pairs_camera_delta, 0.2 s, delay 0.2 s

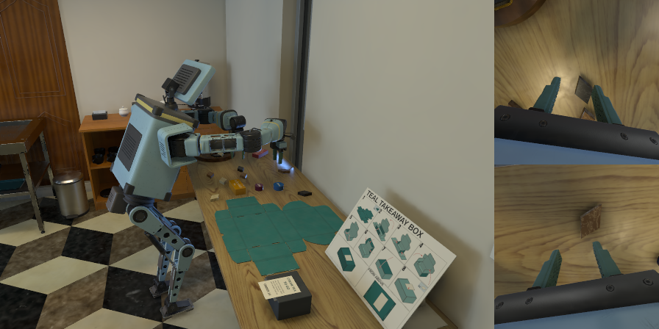R 173 -26 2085, -1 92 40, 41 37 -83, 52. L -54 -47 2126, -1 91 41, 99 8 -15, 52. Base. Camera 880, 0 -92 -40

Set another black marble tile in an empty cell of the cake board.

R: position x=+36 y=+29 z=-9 rotation rx=-0.2 ry=+8.9 rz=+3.5 | L: position x=+18 y=+36 z=-24 rotation rx=-0.1 ry=+0.2 rz=-0.3
